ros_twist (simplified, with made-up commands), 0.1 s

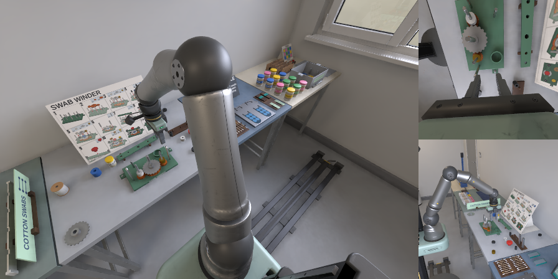R 523 -56 137, 0 0 -100, 100 0 0, 35. Base. Camera -7 99 674, 53 -43 -73, -64 -77 0

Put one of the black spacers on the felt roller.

twist: {linear: {x: 0.145, y: -0.128, z: -0.094}, angular: {x: 0.00, y: 0.00, z: 0.00}}
gripper: {position: 0.035}
cmd_vel: {linear: {x: 0.000, y: 0.000}, angular: {z: 0.00}}
